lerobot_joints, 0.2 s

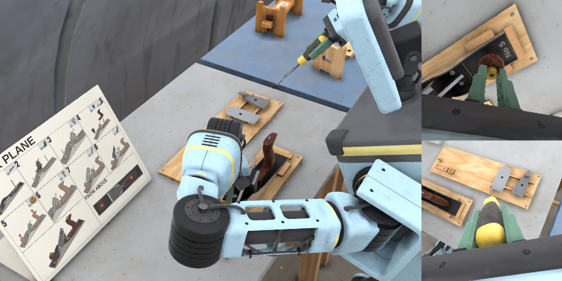R joints 131 85 -74 133 -79 72 17, 421 -296 263, 53 38 -76, 57 -82 -1, 29. L joints 132 51 -104 125 -83 83 -151, 411 206 95, 0 -1 -100, 69 72 -1, 17. Torso joints 408. Base. Camera -51 990 1025, 42 -65 -63, -84 -54 0
{"right_j1.pos": 130.6, "right_j2.pos": 85.2, "right_j3.pos": -73.8, "right_j4.pos": 133.1, "right_j5.pos": -78.7, "right_j6.pos": 71.9, "right_j7.pos": 17.0, "right_grip.pos": 26, "left_j1.pos": 132.0, "left_j2.pos": 50.5, "left_j3.pos": -103.7, "left_j4.pos": 124.6, "left_j5.pos": -82.5, "left_j6.pos": 82.7, "left_j7.pos": -151.1, "left_grip.pos": 15, "t1.pos": 408.5, "forward.pos": 0.0, "left.pos": 0.0, "turn_left.pos": 0.0}

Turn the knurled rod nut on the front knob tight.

{"right_j1.pos": 130.5, "right_j2.pos": 85.3, "right_j3.pos": -73.8, "right_j4.pos": 133.1, "right_j5.pos": -78.7, "right_j6.pos": 71.8, "right_j7.pos": 17.0, "right_grip.pos": 0, "left_j1.pos": 132.1, "left_j2.pos": 50.5, "left_j3.pos": -103.6, "left_j4.pos": 124.6, "left_j5.pos": -82.3, "left_j6.pos": 82.8, "left_j7.pos": -151.2, "left_grip.pos": 29, "t1.pos": 408.6, "forward.pos": -0.1, "left.pos": -0.2, "turn_left.pos": 0.0}
